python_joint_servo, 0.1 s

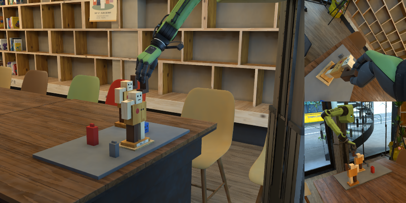R joints -54 94 98 15 35, 362 -431 276, 26 -16 -95, 50 86 0, 15, tips 15 29 124, 24 59 125, 6 60 125, -10 43 56. Torso joints 887. Base. Camera 250 897 470, 6 -98 -21, -100 -6 0
arm.servo_j([-0.949, 1.633, 1.714, 0.264, 0.616])
arm.gripper.move(0.015)
arm.move_thumb(0.015, 0.029, 0.124)
arm.move_index(0.024, 0.059, 0.125)
arm.move_middle(0.006, 0.060, 0.125)
arm.move_ring(-0.010, 0.043, 0.056)
torso.move(0.887)
base.move(0.000, 0.000, 0.000)

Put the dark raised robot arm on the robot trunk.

arm.servo_j([-0.953, 1.647, 1.720, 0.275, 0.615])
arm.gripper.move(0.000)
arm.move_thumb(0.017, 0.043, 0.120)
arm.move_index(0.022, 0.052, 0.123)
arm.move_middle(0.006, 0.054, 0.122)
